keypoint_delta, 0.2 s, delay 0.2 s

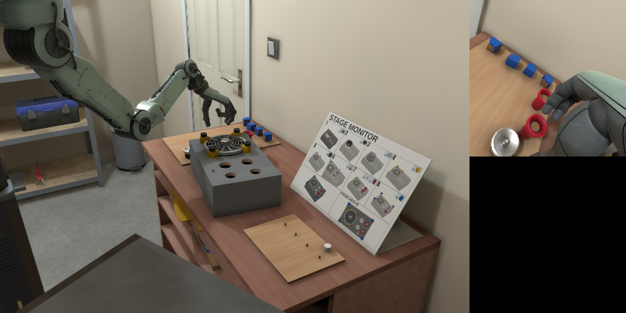R -79 607 1549, 0 100 -1, 94 1 35, 64, tips 20 15 149, 31 98 150, 9 98 150, -13 48 80. Base. Camera 747, -1 45 90, 100 2 0

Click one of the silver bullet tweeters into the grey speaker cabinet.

R486535522511501482488500523t500500500i500500500m500500500r500500500 B500500500
